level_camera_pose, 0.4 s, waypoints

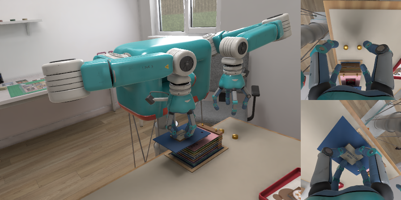R 66 336 593, -1 100 0, 78 1 62, 39, tips 0 -25 123, 22 0 122, 0 27 123, -22 0 122. L 268 335 749, 1 100 -1, 99 -1 -12, 79, tips 0 46 124, 46 0 123, 0 -47 123, -47 0 123. Base. Camera 1308, -3 36 93, 100 8 0
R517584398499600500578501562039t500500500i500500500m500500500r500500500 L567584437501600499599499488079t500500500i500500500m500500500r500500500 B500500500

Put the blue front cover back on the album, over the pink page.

R528585407498600500578501563024t500509496i490500495m500484494r511500495 L567584437501600499599499488080m500499500
